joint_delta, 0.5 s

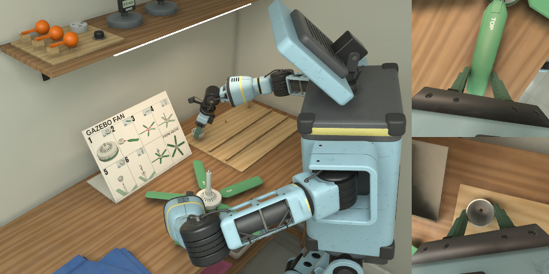R joints 72 46 -77 58 -107 55 11, 596 -441 38, 32 1 -95, 3 -100 0, 56. L joints 88 41 -113 99 -102 41 -35, 440 156 27, 11 -33 -94, -99 8 -14, 48. Torso joints 506. Base. Camera 81 1058 1098, 25 -79 -57, -95 -31 0

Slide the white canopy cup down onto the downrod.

R534528480550507523526490 L501501500502499501501500
